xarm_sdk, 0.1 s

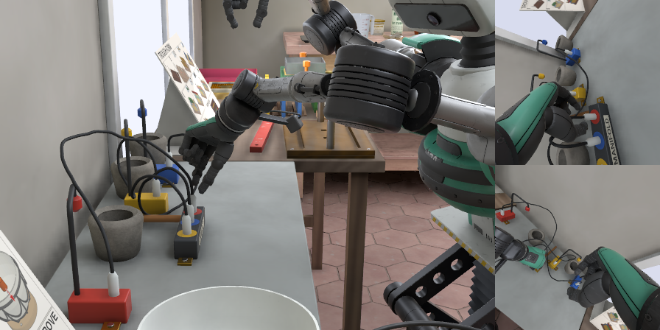R 415 -262 1222, 0 0 -100, 100 2 0, 16, tips 15 25 124, 16 68 126, 6 44 74, -10 41 66, -21 39 60. L 519 -158 943, 41 9 -91, -22 98 0, 15, tips 15 -26 124, 15 -68 125, 6 -44 74, -10 -40 66, -21 -39 59. Base. Camera 615 994 1343, -15 -94 -30, -99 16 -1
right.set_servo_cartesian([415.4, -262.1, 1222.3, 179.9, 0.3, 90.9])
right.set_gripper_position(138)
right.move_thumb(15.3, 25.3, 124.2)
right.move_index(15.6, 68.2, 125.5)
right.move_middle(6.4, 43.6, 74.4)
right.move_ring(-9.9, 40.6, 66.0)
right.move_little(-21.2, 39.4, 59.7)
left.set_servo_cartesian([519.0, -158.2, 943.0, 180.0, 25.1, -167.4])
left.set_gripper_position(133)
left.move_thumb(15.3, -25.7, 124.1)
left.move_index(15.4, -67.7, 125.1)
left.move_middle(6.1, -43.8, 73.9)
left.move_ring(-10.0, -40.3, 65.6)
left.move_little(-21.2, -39.1, 59.3)
base.move(0.0, 0.0, 0.0)

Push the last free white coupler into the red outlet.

right.set_servo_cartesian([415.0, -262.1, 1222.4, 179.9, 0.3, 90.9])
right.set_gripper_position(137)
right.move_thumb(15.4, 25.3, 124.2)
right.move_index(14.9, 68.4, 125.3)
right.move_middle(6.4, 43.6, 74.7)
right.move_ring(-10.0, 39.8, 65.2)
right.move_little(-20.9, 39.4, 59.8)
left.set_servo_cartesian([483.0, -163.5, 972.5, 179.8, 25.1, -167.5])
left.set_gripper_position(134)
left.move_thumb(15.3, -25.8, 124.1)
left.move_index(15.2, -67.5, 125.0)
left.move_middle(6.0, -43.8, 74.0)
left.move_ring(-10.0, -40.2, 65.3)
left.move_little(-20.9, -39.1, 59.3)
base.move(0.0, 0.1, 0.0)
